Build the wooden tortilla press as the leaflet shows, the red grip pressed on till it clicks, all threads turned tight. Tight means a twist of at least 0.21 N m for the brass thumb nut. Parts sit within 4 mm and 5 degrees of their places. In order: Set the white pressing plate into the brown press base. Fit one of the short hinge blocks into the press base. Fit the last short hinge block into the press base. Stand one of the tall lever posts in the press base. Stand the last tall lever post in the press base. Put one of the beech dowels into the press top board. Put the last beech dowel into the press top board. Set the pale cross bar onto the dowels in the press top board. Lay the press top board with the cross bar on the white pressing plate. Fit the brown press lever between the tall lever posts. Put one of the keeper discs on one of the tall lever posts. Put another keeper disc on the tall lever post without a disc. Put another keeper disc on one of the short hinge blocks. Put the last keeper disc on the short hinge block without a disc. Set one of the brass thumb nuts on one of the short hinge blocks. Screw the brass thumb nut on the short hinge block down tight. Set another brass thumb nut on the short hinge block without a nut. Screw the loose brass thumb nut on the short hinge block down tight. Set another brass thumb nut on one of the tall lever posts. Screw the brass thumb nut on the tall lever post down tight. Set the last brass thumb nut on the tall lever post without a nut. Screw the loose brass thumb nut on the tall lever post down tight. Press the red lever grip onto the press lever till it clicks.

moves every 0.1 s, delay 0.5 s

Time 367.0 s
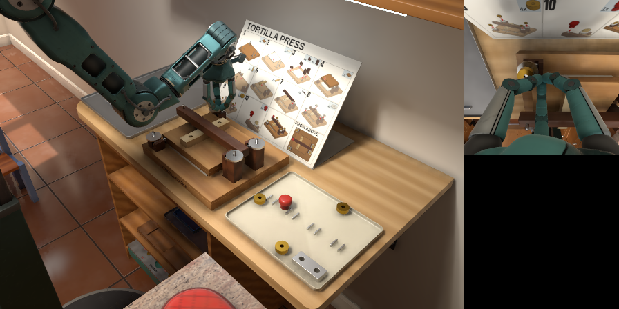C537 R487656519500600500520500402000t500493652i508505653m492504653e437622462

R497499518t500501500
R504500519
R510501516t500502499
R514502509
R515501504
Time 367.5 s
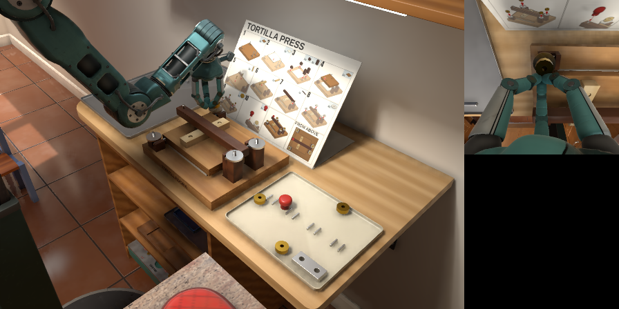C537 R479656523499600499520499402001t500490653i507504653m492504653e433623463

R515501500i501501501
R515500499
R515500496
R516500491m501500500
R513500484
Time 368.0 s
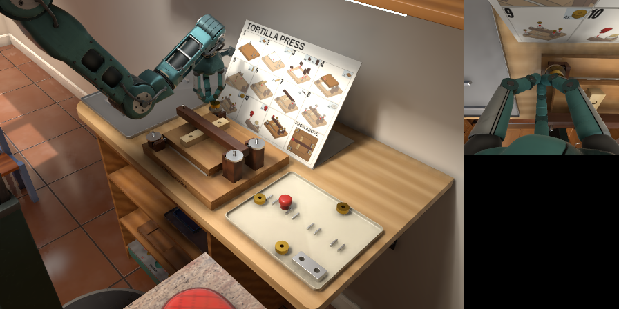C537 R481656532500600500521500402000t500490653i505503652m492505653e436620468

R508501480
R501502480
R496502481
R492502483m499501501
R491501484
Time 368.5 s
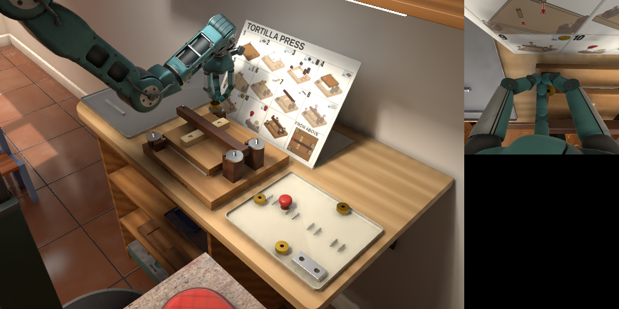C537 R488656532500600500521500402000t500490653i508504653m494504652e441617470

R488501486
R484501488t500503499
R478501493t500503499
R476500500t500501500
R479500507t500498501m501499499
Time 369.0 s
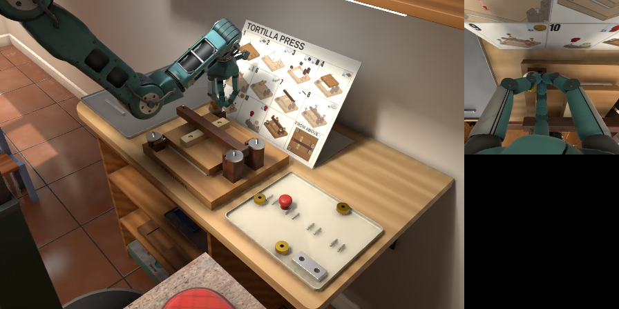C537 R490656524500600500520500402001t500490653i508505653m494503652e440619465

R484501512t500496502
R490501513
R492501512t500497501
R494500514
R497500518t500500499i500500499
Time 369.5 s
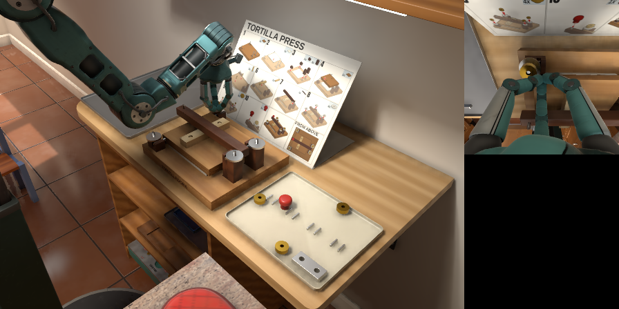C537 R483656520500600500520500402000t500494651i508505654m492505653e435623462

R504500519t500501499i501501500
R510501516
R514501509t500502500
R515501504
R515501500i501501501
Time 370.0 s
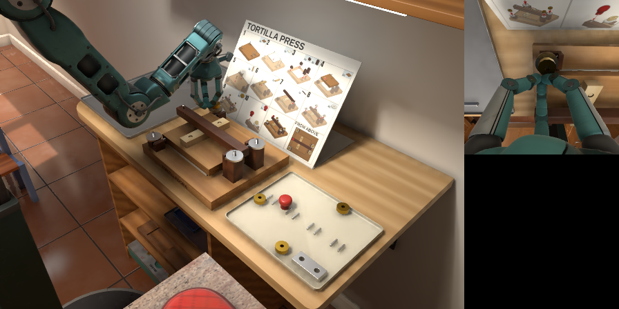C537 R478657524499600499520499402001t500490653i506504652m492504653e433623464

R515500498
R515500496
R516500491m501500500
R514500484
R508501480
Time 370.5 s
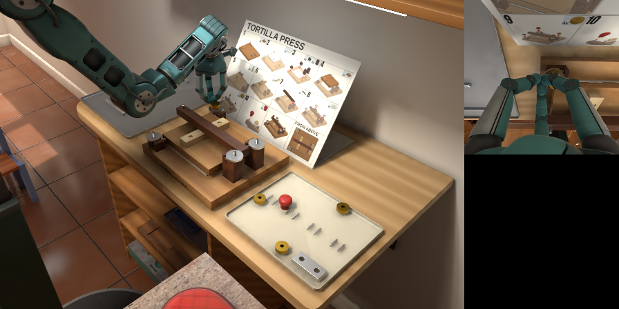C537 R482657532500600500521500402000t500491653i506503651m492505653e437619469

R501502480
R496502481
R492501483
R491501485
R488502486
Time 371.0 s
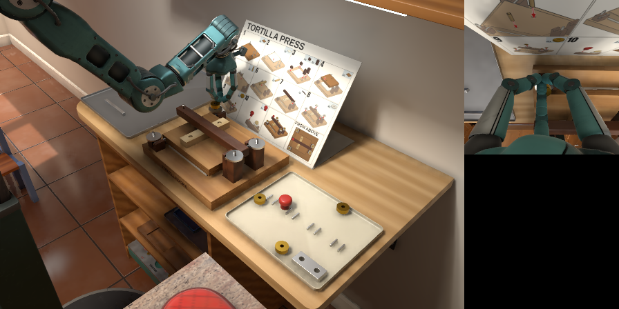C537 R490656531500600500521500402000t500491653i508505653m494503652e442617469

R484502487t500501499
R479501492
R479500499m501499499
R485500503t500498500
R492501504t500497501
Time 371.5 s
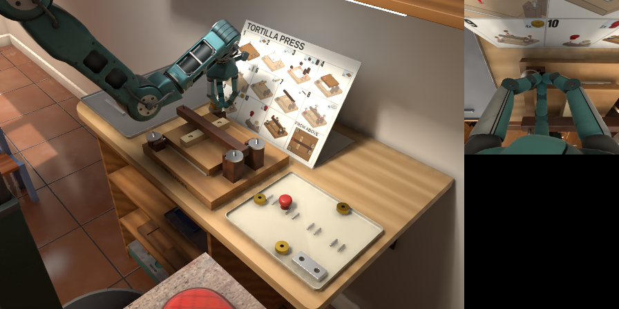C537 R490656523501600500520500402001t500491653i508505653m493504653e440620464

Rt500496502
Rt500496502
hold
Rt500495502
R499500503
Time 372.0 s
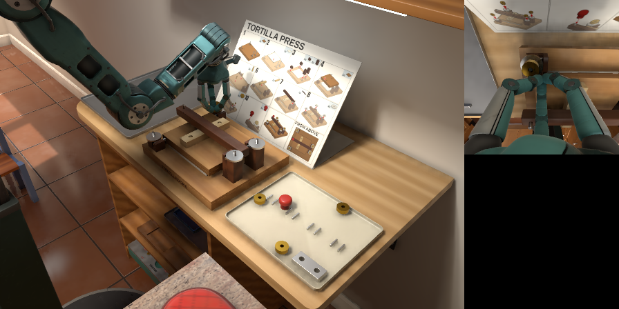C537 R483657519500600500520500402000t500494651i508505653m492505653e435623462

R495500506
R492501510t500496502
R493500509
R497500505
hold
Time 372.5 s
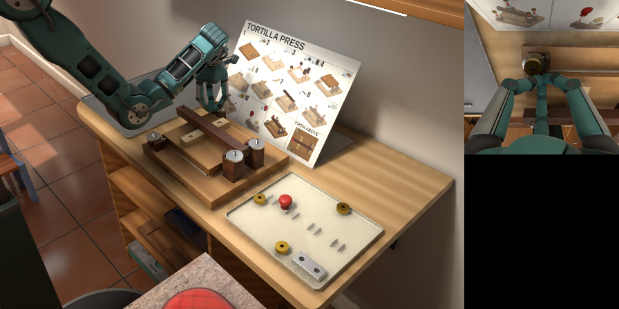C537 R483657520500600500520500402000t500494651i508505653m492505653e435623462

hold
R497501505
R494501510
R494501509
Rt500501500
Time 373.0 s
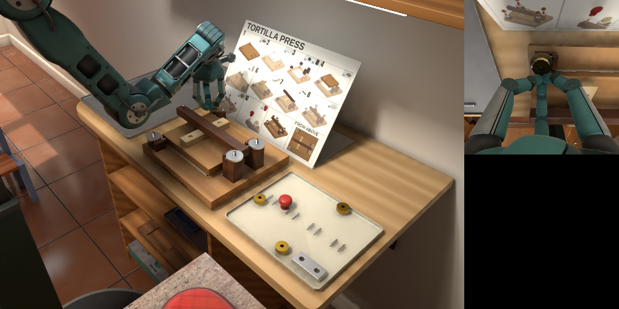C537 R480657522500600500521500402001t500493652i508505653m492505653e434623463

R499500505
Ri498499499
Rt500498500i501500499m498501500
R499497502t500492500i506504499m493504500
R499495499501498500500t500487500i513507499m488507500
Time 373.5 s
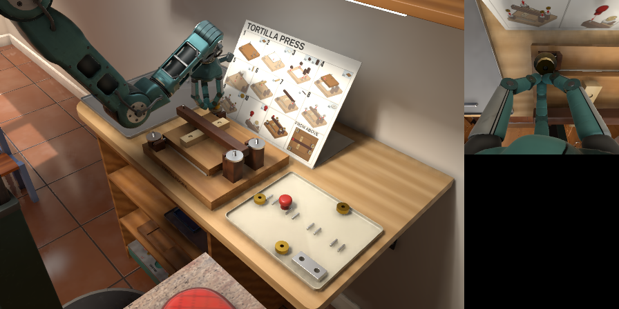C537 R479657523500600499520499402002t500490653i509505653m492504653e433623463

R503493500501492500500t500485499i518510498m486508500
R507494502501485499500i518510499
R512497505501478499500i516509501
R513500505500474500500t500498500i502501501
R511501504500477500500i496498502
R506502502501484500500i494497501
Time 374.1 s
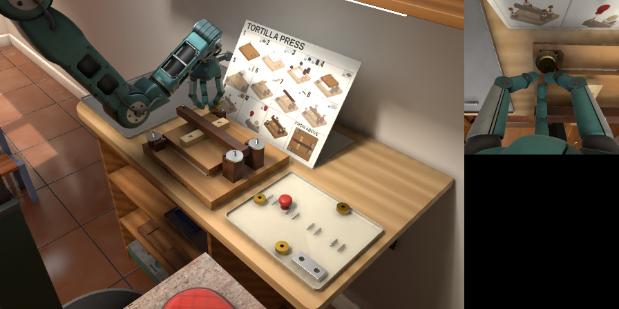C537 R478656523499600499522500402018t500481653i514508651m485509652e433623463

R501504500501492500500
R499504499i498499500
R499505498500500500500
R499505498
R499504499
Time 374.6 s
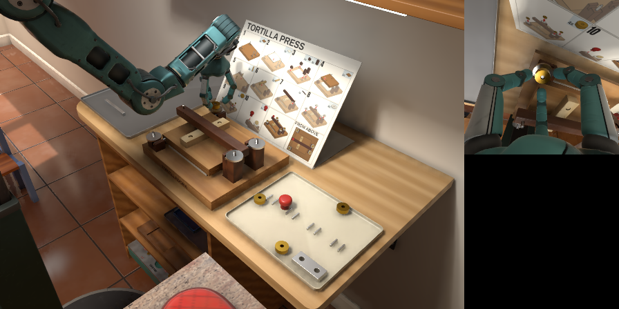C537 R484655526500600500556500417039t500473652i526515652m477513652e441617468

R498503499
hold
hold
hold
R499500500t500504500i496498500m504498500
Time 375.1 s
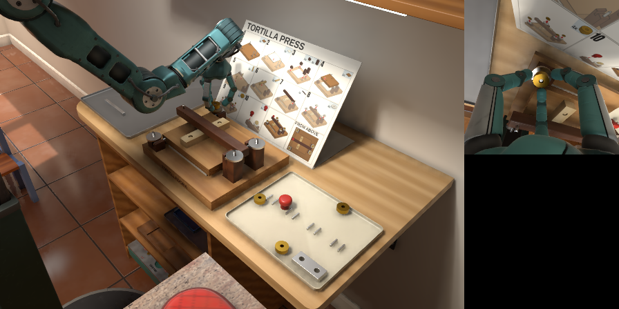C537 R485658526500600500560500420037t500473652i524514652m477513652e442616468

R498500501
R498500501t500504500i496498500m504498500
Rt500504500i496498500m504497500
Rt500504500i496498500m501500500
R499500499500501500500t500504500i496498500
R499500498500508500500t500504500i499500500
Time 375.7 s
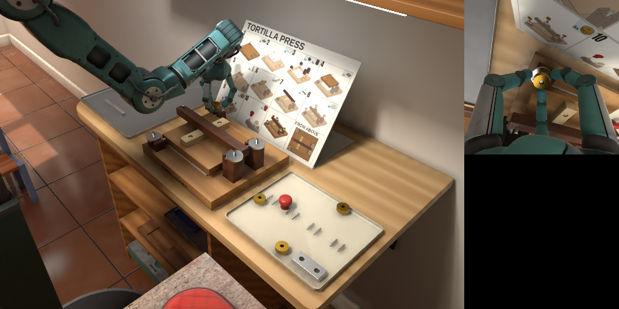C537 R485658526500600500560500420036t500474652i523513652m478513652e442616468

R499500498500517500500t500509496i488493494m515491493
R498500498500527500500t500517491i478487486m526485485
R498500499500533500500t500518490i475486484m528484483
R498500499500536500500t500519489i475486483m528484481
R498500499501537500500t500521488i472484480m531482478
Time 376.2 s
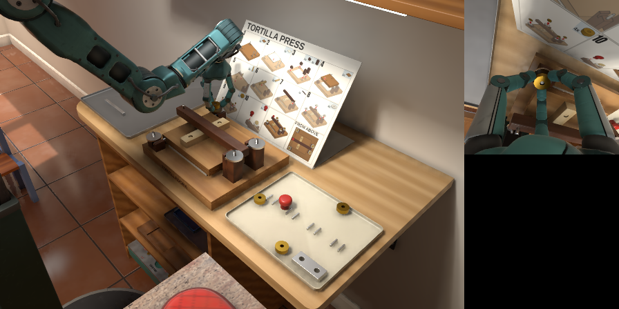C537 R485658527500600500560500420026t500480652i518510653m480512653e442616469

R497500499501537499500t500523486i469483477m534480475
R497499499500537499500t500524486i468482476m535480474
R497499500500533500500i468482476
R497499500500528500500i468483476
R497499500500522500500
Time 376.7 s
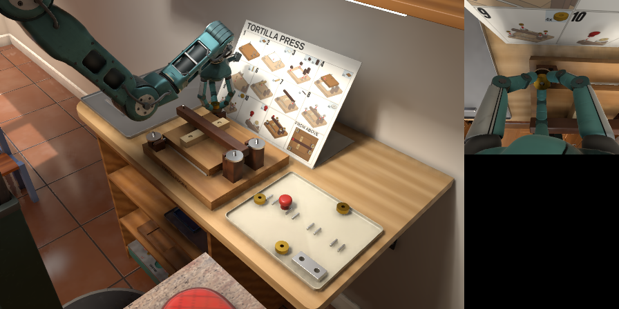C537 R485659527499600499517500401022t500483651i516509652m481511652e437621466

R496499500500516499500
R496499500501510499500
Ri468483476
Ri468483476
Ri468483476m535480474
